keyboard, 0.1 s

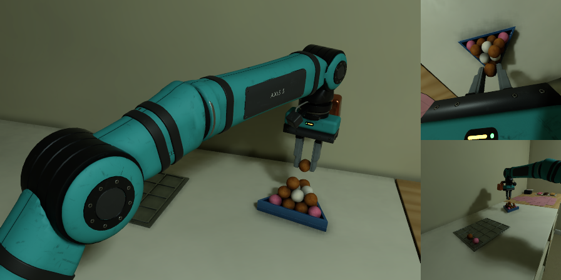R 237 440 840, 0 100 0, -89 0 46, 26. Camera 558, 2 42 91, 100 -5 0

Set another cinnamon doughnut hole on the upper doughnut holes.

> x1
